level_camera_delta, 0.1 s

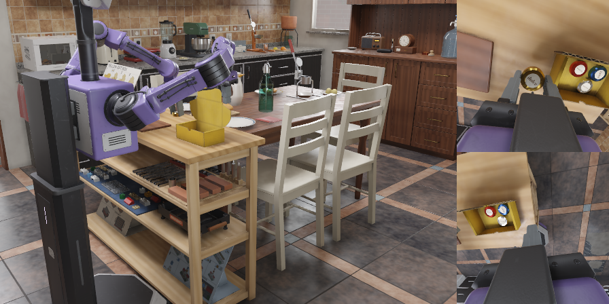R -8 360 1746, 6 99 15, 68 7 -73, 0. L -242 469 2001, 13 98 14, 72 1 -70, 48. Base. Camera 571, 0 32 95, 100 1 0

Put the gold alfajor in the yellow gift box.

R500500499500500500501 L548502430500506499498 B500500500
